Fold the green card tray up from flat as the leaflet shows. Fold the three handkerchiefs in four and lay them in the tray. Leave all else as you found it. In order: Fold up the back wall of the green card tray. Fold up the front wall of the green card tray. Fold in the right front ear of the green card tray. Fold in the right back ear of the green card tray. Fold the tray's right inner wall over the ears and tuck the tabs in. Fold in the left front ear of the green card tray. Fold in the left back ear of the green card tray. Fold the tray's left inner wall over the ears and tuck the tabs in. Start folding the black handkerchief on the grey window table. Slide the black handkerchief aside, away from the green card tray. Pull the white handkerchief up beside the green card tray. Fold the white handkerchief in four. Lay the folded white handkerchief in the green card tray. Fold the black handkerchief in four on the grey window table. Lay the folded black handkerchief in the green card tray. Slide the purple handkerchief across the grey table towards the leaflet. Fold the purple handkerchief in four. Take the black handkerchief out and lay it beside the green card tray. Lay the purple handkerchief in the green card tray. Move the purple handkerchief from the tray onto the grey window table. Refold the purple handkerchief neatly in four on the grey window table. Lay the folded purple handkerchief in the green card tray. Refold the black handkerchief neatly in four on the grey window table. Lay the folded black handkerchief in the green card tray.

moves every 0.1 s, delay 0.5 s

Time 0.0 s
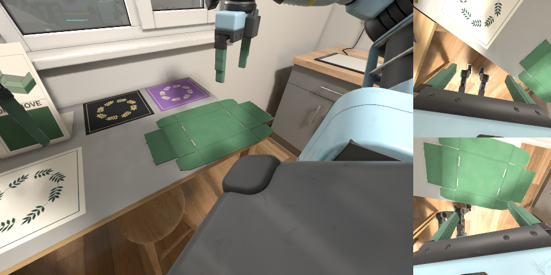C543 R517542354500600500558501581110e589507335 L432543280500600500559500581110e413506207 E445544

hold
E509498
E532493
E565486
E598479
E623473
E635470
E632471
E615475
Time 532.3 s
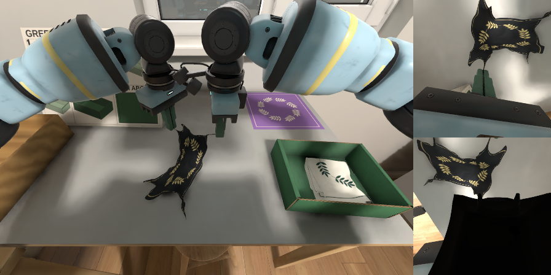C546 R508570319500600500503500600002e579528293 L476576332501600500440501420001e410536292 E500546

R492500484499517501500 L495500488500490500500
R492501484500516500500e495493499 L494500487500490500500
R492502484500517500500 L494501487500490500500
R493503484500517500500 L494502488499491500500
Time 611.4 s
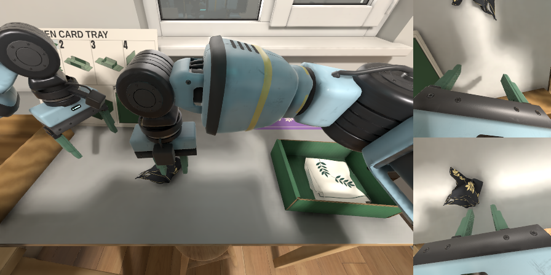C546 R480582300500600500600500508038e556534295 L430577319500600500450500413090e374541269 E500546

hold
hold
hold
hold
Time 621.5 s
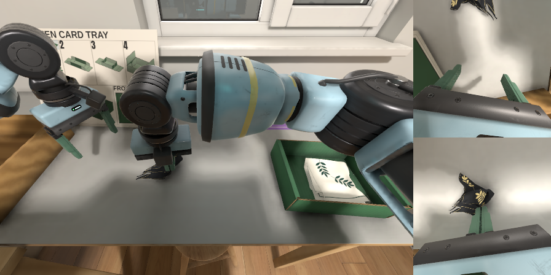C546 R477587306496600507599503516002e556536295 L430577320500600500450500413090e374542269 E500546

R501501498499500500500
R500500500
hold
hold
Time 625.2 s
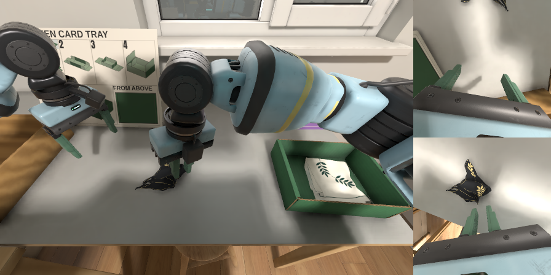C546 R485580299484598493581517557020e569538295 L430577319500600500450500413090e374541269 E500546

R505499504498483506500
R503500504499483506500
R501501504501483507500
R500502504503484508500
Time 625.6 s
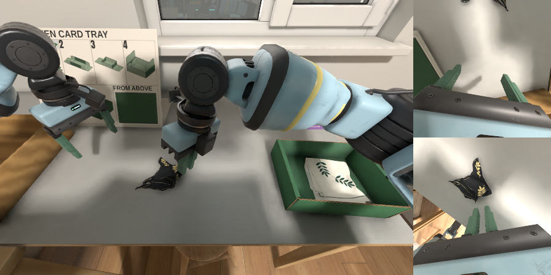C546 R487579301477596487562525575013e573542295 L430577319500600500450500413090e374541269 E500546

R499503504504485509500e506507499
R498504503504485509503e504508499
R497504503504484509503e504510498
R497504503504484510495e503510498
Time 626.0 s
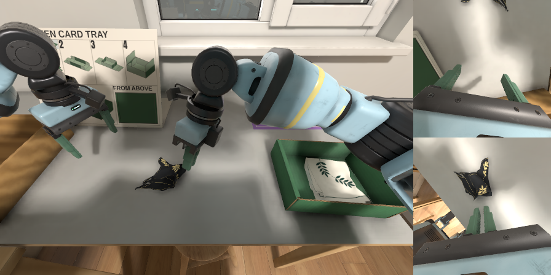C546 R489579303473594478538531587010e576546294 L430577319500600500450500413090e374541269 E500546

R498505502503485510500
R498505502503485509500
R497504502504485509500
R497503502504484509500
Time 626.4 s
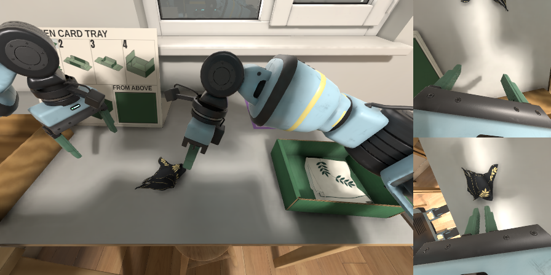C546 R489579304467591477516530594013e578550294 L430577319500600500450500413090e374541269 E500546

R498504502503484509500
R498504502503485509495
R498504502504485510500
R498504502504485510500
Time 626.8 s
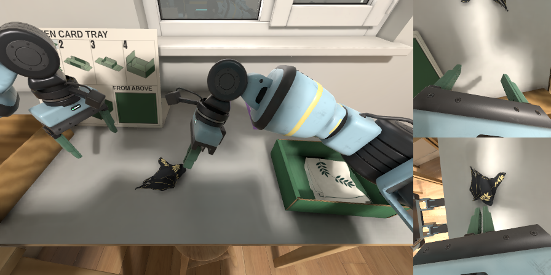C546 R487582305459587472486524596005e579555293 L430577319500600500450500413090e374541269 E500546

R498504502504485509500
R498504502503485509500
R499503501502488507500
R499502501502491505500
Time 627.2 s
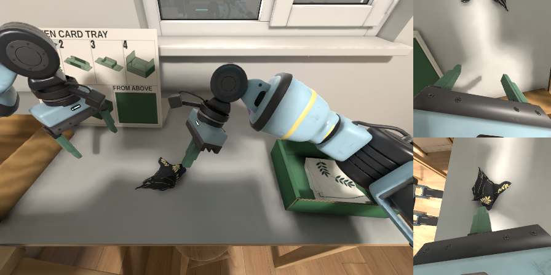C546 R486583306454583467464516592000e578559292 L430577319500600500450500413090e374541269 E500546

hold
R500501500501499501500
hold
hold
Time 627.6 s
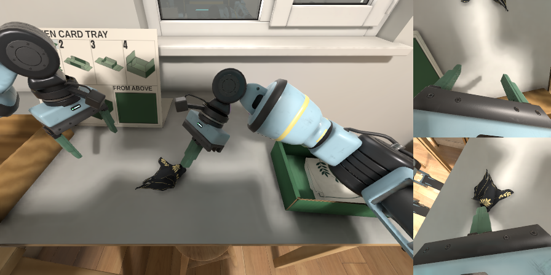C546 R486585307451577460440503580000e577564292 L430577319500600500450500413090e374541269 E500546

R497505499
R495510498
R495512498
R497511499
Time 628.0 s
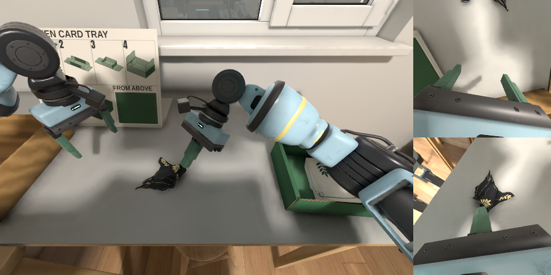C546 R485585307450576459436500577000e576565291 L430577319500600500450500413090e374541269 E500546

R499507499
hold
hold
hold
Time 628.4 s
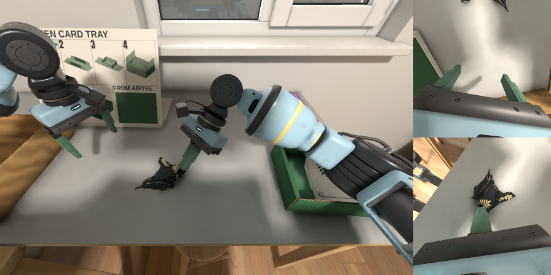C546 R484588307450576459436499577000e575566291 L430577319500600500450500413090e374541269 E500546

hold
R500503500
R500504500
R500506499
R501506500
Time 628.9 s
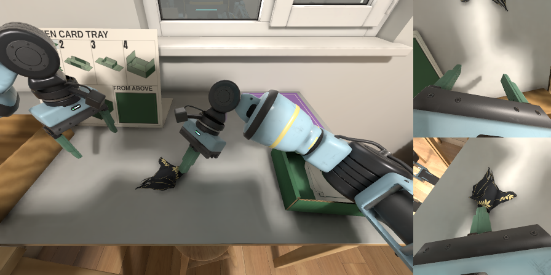C546 R484590307450577459436499577000e575568291 L430577319500600500450500413090e374541269 E500546

hold
R501505500
hold
hold
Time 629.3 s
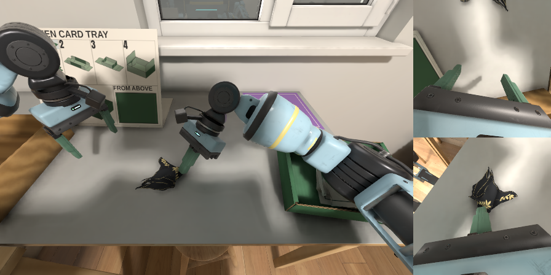C546 R483591307450576459436499577000e575568291 L430577319500600500450500413090e374541269 E500546

Re501497501
Re505489503
Re507480505
Re507477505
Re505475505
Re504476504
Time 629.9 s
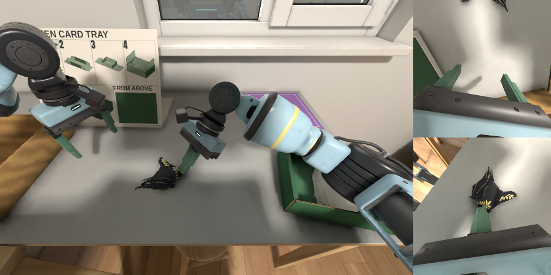C546 R483591307449576459436499577000e575568291 L430577319500600500450500413090e374541269 E500546

Re503477503
Re501478503
hold
hold
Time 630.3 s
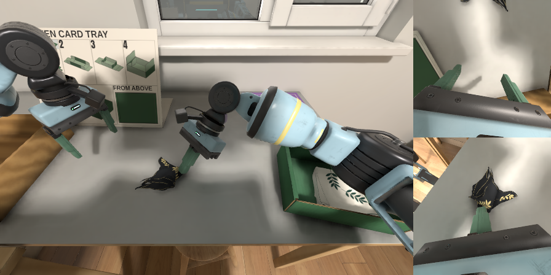C546 R483591307450576459436499577000e578561292 L430577319500600500450500413090e374541269 E500546

hold
L503500498500496500496
L507500496501492499490
L512499493502488497500
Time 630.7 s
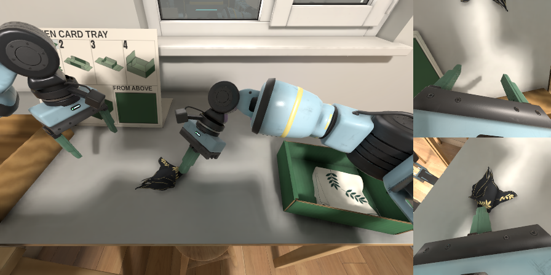C546 R483591307450576459436499577000e579550294 L430577319500600500450500413090e374541269 E500546

L515499491502484496494
L516498489502483496500
L517498490502483496494
L517499490502482495500
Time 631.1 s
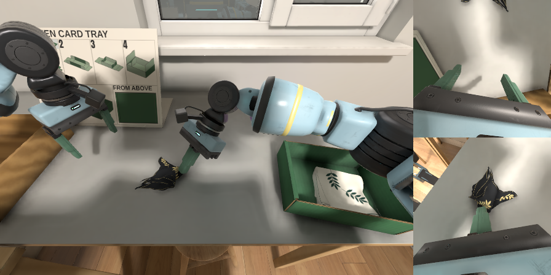C546 R483591307449576459436499577000e579549294 L430577319500600500452500412088e374541269 E500546

L517499490501482495494
L516498490501482496500
L516498490502483496494
L516499490502483496500e500496500
